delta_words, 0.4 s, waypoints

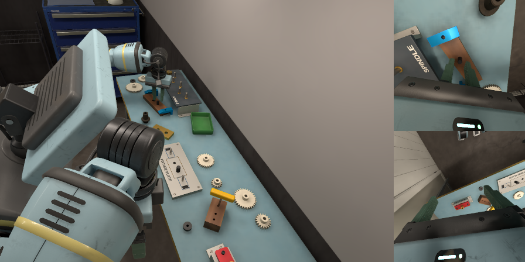R -60 468 241, 0 100 0, -19 0 98, 110. L -105 716 1002, 0 100 0, -99 0 12, 25. Base. Camera 777, 8 67 74, 99 -11 0

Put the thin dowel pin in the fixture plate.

R right 0 L left 2 down 24 B499500500
